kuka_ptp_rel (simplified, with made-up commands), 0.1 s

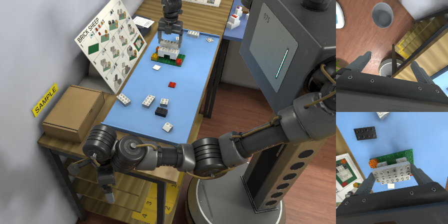R joints 93 89 -118 111 -66 -9 48, 306 -572 95, 0 0 -100, -88 47 0, 94. L joints 42 -9 1 69 -18 -113 22, 638 162 112, 0 0 -100, 0 -100 0, 110. Torso joints 805. Base. Camera 562 614 927, -14 -65 -75, -98 18 3

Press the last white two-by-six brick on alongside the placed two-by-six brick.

R: PTP_REL {A1 -0.57, A2 -0.40, A3 -0.32, A4 -0.26, A5 0.89, A6 -0.17, A7 0.03}
R: GRIP(84.2)
